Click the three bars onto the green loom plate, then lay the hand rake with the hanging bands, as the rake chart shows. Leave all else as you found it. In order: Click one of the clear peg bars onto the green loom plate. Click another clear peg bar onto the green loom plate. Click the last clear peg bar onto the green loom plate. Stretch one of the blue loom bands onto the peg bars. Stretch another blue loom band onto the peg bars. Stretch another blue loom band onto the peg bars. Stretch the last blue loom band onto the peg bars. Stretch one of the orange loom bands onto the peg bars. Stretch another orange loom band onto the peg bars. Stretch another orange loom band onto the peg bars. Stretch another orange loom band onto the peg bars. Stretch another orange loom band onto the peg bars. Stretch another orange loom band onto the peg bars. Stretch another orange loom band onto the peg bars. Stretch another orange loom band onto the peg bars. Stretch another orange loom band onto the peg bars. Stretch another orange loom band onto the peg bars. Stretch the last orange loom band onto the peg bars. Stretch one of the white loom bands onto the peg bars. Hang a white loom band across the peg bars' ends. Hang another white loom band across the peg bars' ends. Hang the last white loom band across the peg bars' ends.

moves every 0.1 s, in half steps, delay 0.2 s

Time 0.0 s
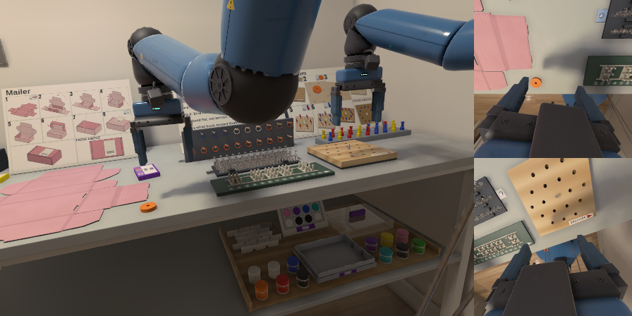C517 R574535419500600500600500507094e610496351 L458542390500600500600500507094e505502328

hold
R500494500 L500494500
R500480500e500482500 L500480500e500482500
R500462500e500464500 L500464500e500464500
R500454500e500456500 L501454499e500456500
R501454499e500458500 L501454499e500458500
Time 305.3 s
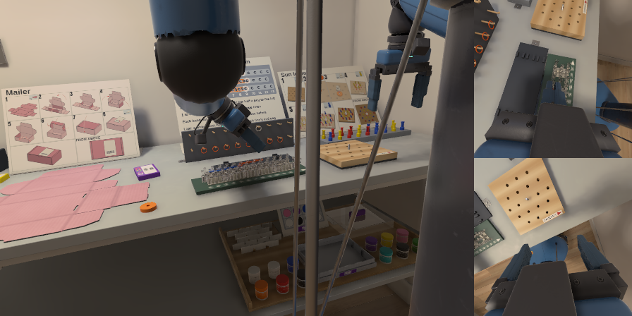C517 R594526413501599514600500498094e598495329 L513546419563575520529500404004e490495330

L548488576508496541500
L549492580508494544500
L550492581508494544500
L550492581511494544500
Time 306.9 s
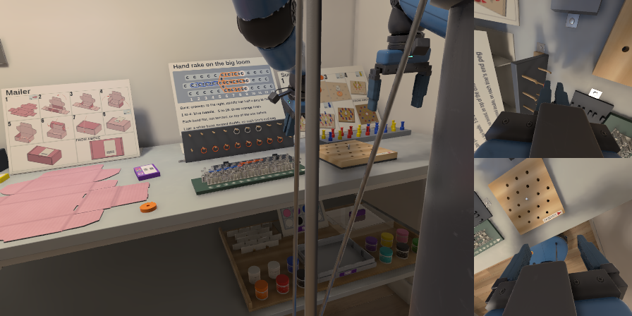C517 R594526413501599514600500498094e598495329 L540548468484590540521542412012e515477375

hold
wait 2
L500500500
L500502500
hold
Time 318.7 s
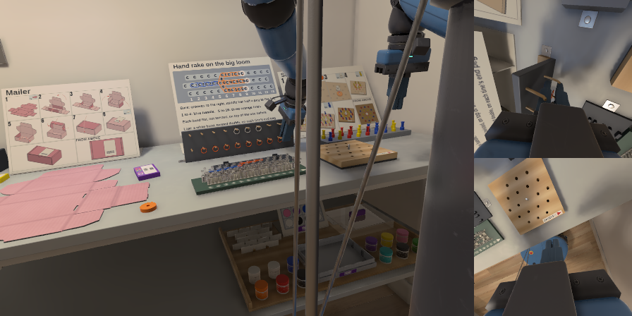C517 R594526413501599514600500498002e598495330 L537554476484590540521542412009e518468386

hold
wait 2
L500500500500500500506
hold
L500498500500500500504
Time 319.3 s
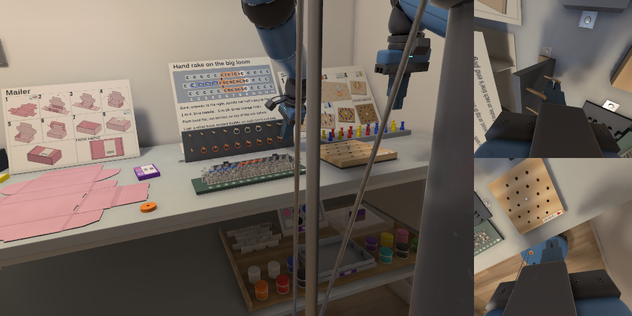C517 R594526413501599514600500498002e598495330 L537554476484590540521542412002e518468386

hold
hold
hold
hold
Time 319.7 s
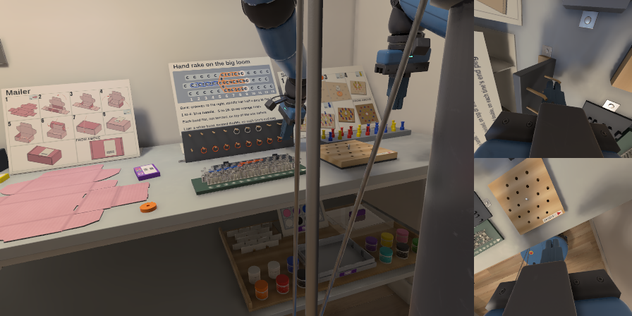C517 R594526413501599514600500498002e598495330 L538554476484590540521542412002e518468386

hold
L500500500500500500497
hold
hold
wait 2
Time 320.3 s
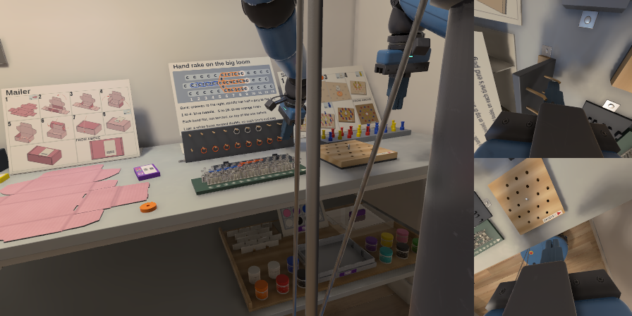C517 R594526413501599514600500498002e598495330 L538554476484590539521542412000e518467386

L500500500500500500510
L500500500500500500506
L500498500
hold
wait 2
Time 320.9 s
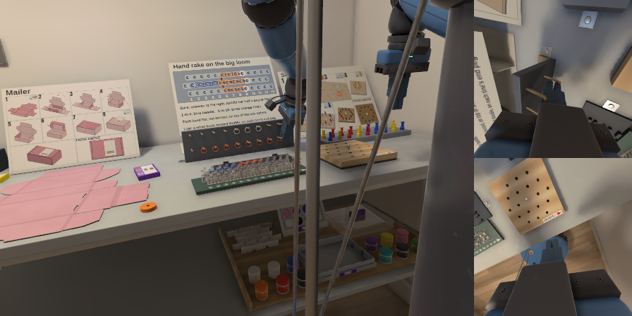C517 R594526413501599514600500498002e598495330 L537554476484590539521542412004e518467386

hold
hold
L499500499500500500512
hold
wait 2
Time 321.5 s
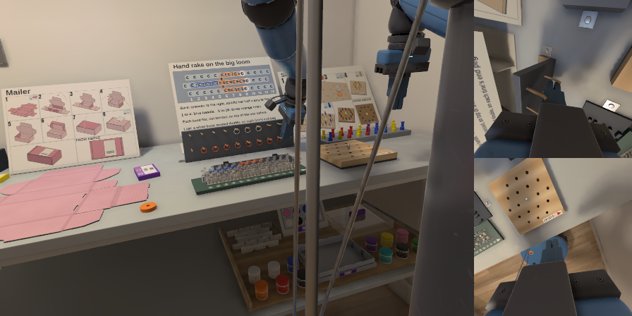C517 R594526413501599514600500498002e598495330 L537554476484590539521542412002e518468386

hold
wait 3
L500500500500500500497
L500500500500500500496
hold
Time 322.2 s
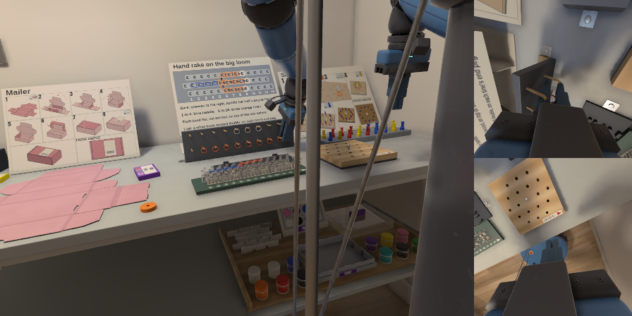C517 R594526413501599514600500498002e598495330 L537554476484590539521542412014e517468386

hold
L500498500500500500497
hold
L500500500500500500497
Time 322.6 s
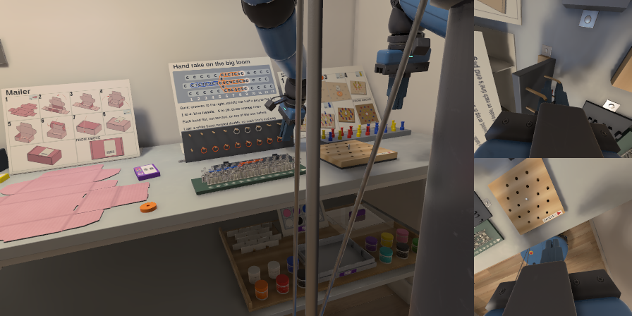C517 R594526413501599514600500498002e598495330 L537554476484590539521542412004e518467386

hold
hold
hold
hold
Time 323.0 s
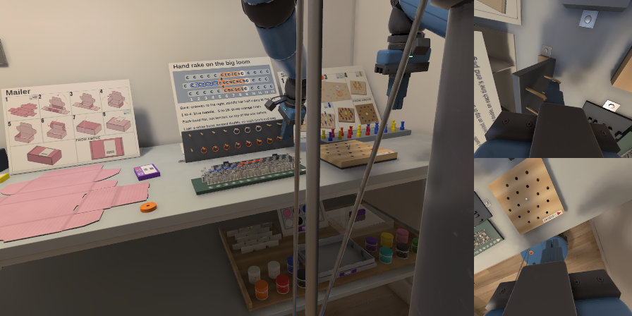C517 R594526413501599514600500498002e598495330 L537554476484590539521542412000e518467386

hold
L501498499500500500512
hold
hold
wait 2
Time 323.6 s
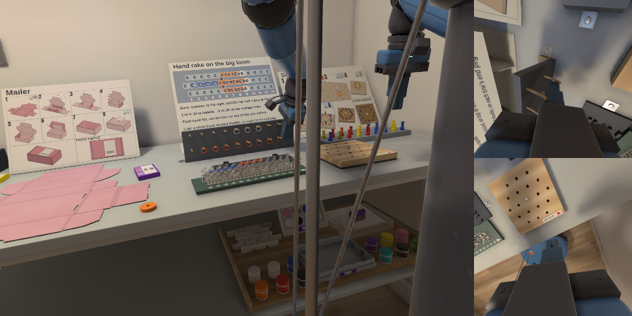C517 R594526413501599514600500498002e598495330 L538554476484590539521542412000e518467386

hold
hold
hold
L500500500500500500497
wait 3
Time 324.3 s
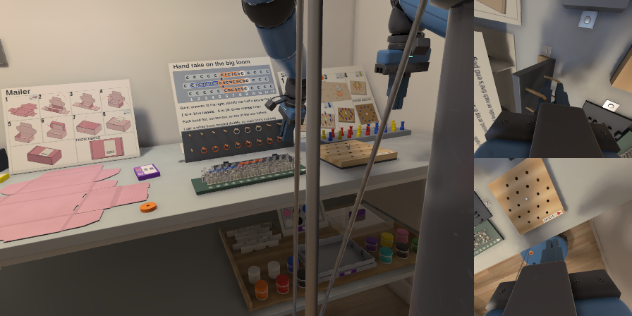C517 R594526413501599514600500498002e598495330 L538554476484590539521542412012e518467386

L500498500500500500497
hold
hold
hold
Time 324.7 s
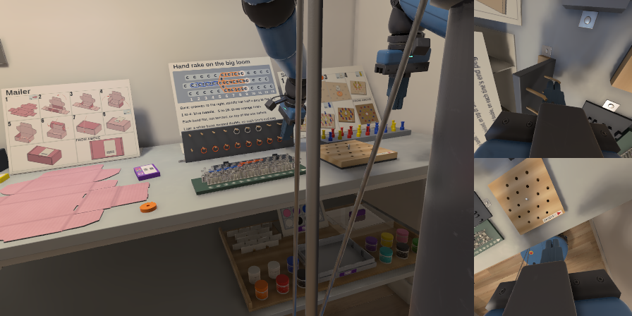C517 R594526413501599514600500498002e598495330 L538554476484590539521542412001e518467386

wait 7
L499494499
L502490496
L503492486
L505496476
L509498465496506501500
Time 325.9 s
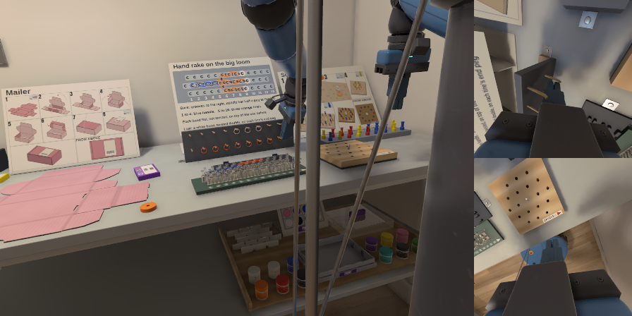C517 R594526413501599514600500498002e598495330 L538553475484590539521542412001e517469385

L509502456491514502500
L503504468484524504500
L495494483477534505500
L491494487474540505500
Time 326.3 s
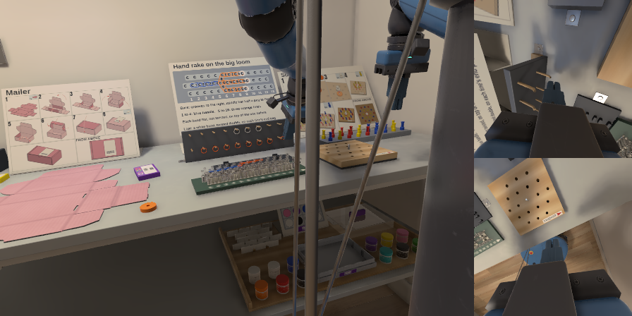C517 R594526413501599514600500498002e598495330 L539553469484591537517540410001e515475378

L491496487474544502500
L491496487473546500500
L491496487475546499500
L488494490475546496500
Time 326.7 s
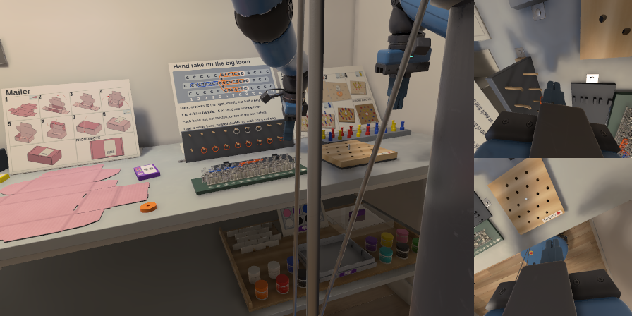C517 R594526413501599514600500498002e598495330 L538552465490597524488523403001e514474380

L486494488476542495500
L484496482480536494500
L484498477485530492500
L481498477489518494500
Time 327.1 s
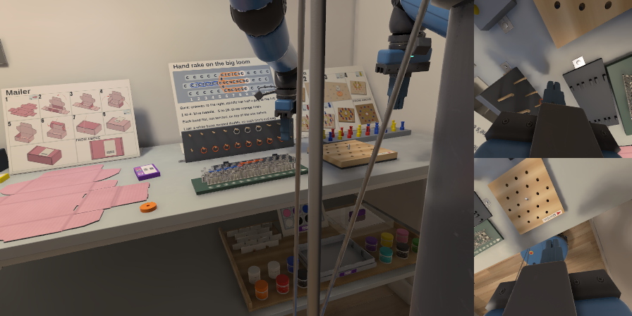C517 R594526413500599514600500498002e598495330 L536551462497600507456505411001e512470385

L480498475493506495500
L483496475497502497500
L484496474497500497500
L485496475497500497500
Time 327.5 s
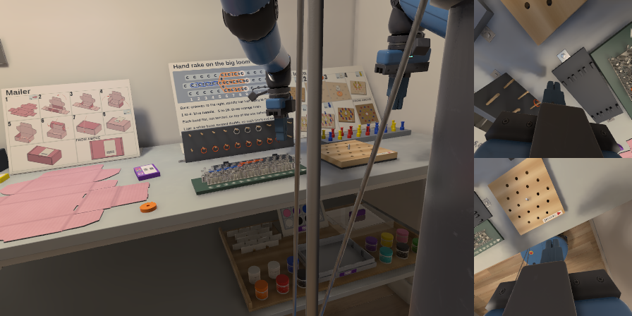C517 R594526413500599514600500498002e598495330 L532551457502600499443500418001e508473383

L485496475497500497500
L484496477497500497500
L484498477497500497500
L483498475497500497500
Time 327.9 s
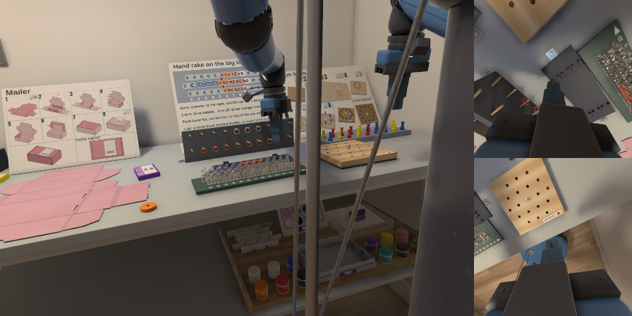C517 R594526413500599514600500498002e598495330 L528550451505600497443500418001e505479377

L483496475497500497500
L484496477497500497500
L484496477499500496500
L484498477
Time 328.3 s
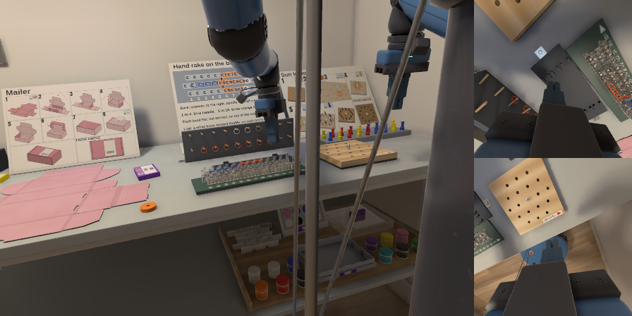C517 R594526413501599514600500498002e598495330 L525550447507600495443500418001e502482372

L483498475497500497500
L484496474
L485496475497500497500
L484496477497500497500
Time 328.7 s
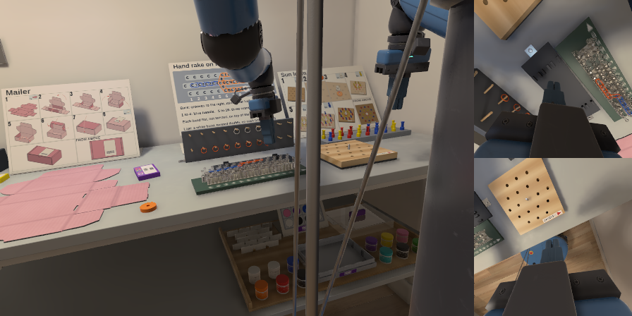C517 R594526413501599514600500498002e598495330 L520549441510599494443500418001e499486366

L484496477497500497500
L485498475497500497500
L484498477497500497500
L483496475497500497500
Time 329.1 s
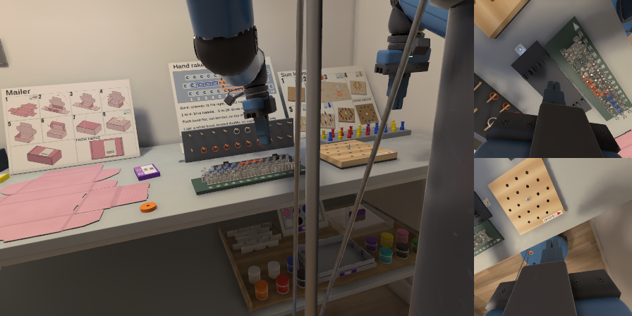C517 R594526413501599514600500498002e598495330 L517548436512599492443500418001e497488361

L483496475497500497500
L483498475496500496500
L483498475
L484496477499500496500
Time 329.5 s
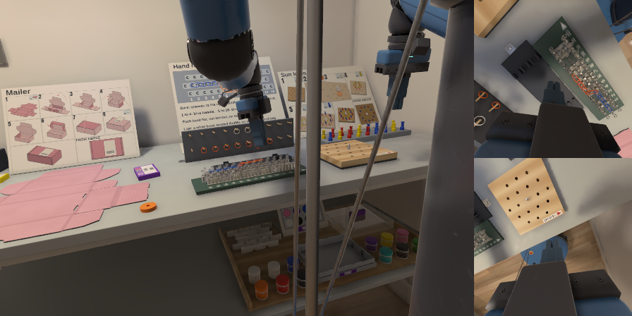C517 R594526413501599514600500498002e598495330 L513547431514599490443500418001e495490357

L484496477499500496500
L484496477497500497500
L485496475497500497500
L484496477497500497500
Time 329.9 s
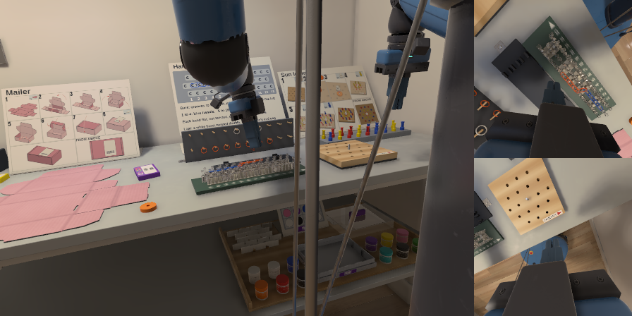C517 R594526413501599514600500498002e598495330 L509547425517598489443501418001e493491352

L484496477497500497500
L485498475497496497500
L484498477500490497500
L487498482503478497500
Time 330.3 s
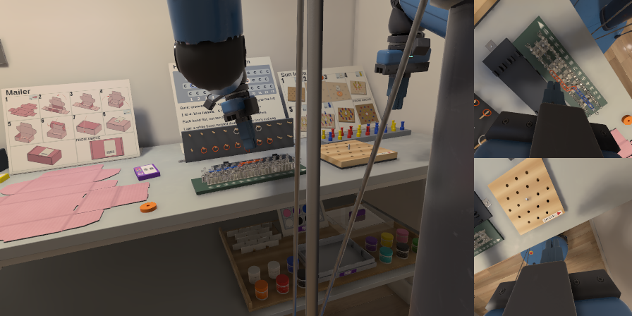C517 R594526413501599514600500498002e598495330 L506546420520597487443500418001e492493348

L492498488506464495500
L493498493510450493500
L493498493509440492500
L493498493508438488500
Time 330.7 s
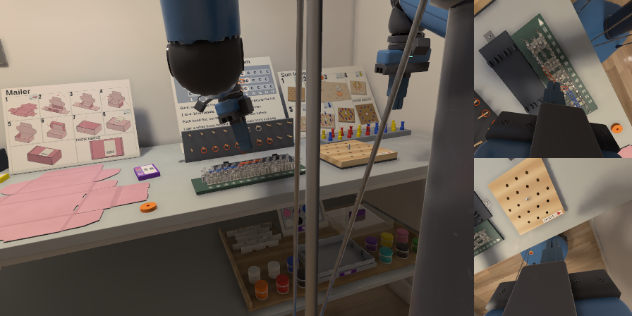C517 R594526413501599514600500498002e598495330 L503546417524597492457504410001e491494341

L493496495509438483500
L491496490508438482500
R499498496 L491496490507438478500
L489494491504438475500
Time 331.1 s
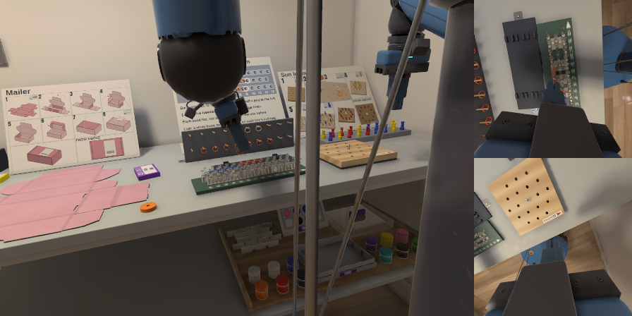C517 R594526413500599514600500498002e598495330 L502545416532594512503512401001e491495329

L488496490504442472500
L488498487504446472500
L488496490503456473500
L492500486499468479500
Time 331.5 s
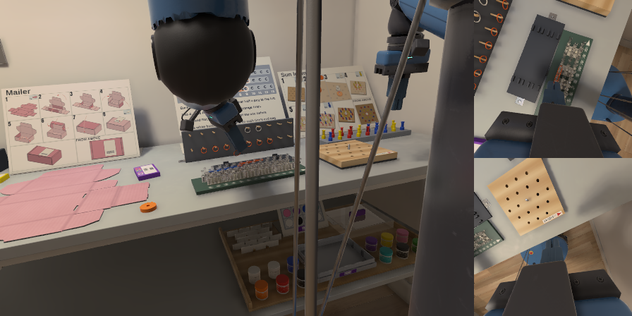C517 R594526413500599514600500498002e598495330 L500544415539586532549509413001e493495318

L493504490501478486500
L497508494502490493500
L499510496
L499506499
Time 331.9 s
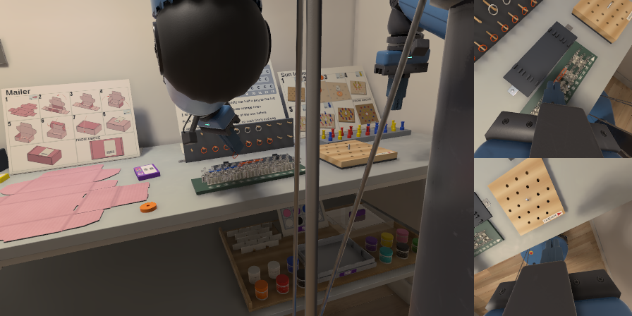C517 R594526413501599514600500498002e598495330 L498545414543580543571500430001e495494312

hold
hold
hold
L503504500501500499500
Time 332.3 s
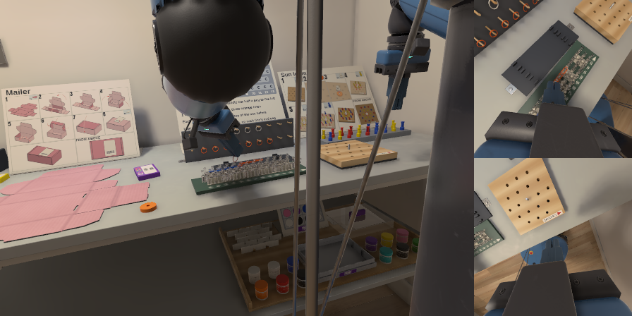C517 R594526413501599514600500498002e598495329 L497546414543579544572500430001e495494311

L504510502503500497500
L504514502
L503512500
L506510497
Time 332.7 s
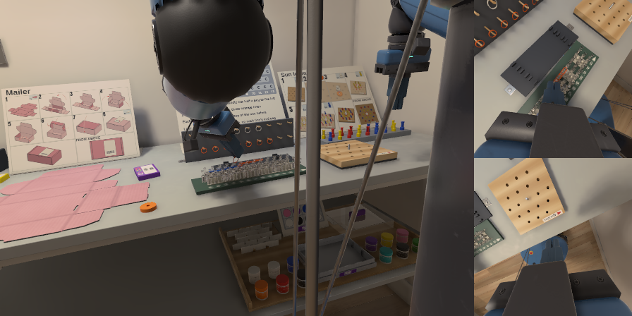C517 R594526412501599514600500498002e598495329 L498547414543578544572500430001e495494311

L506510495
L506506495
L507504493499500501500
L509500492497500503500
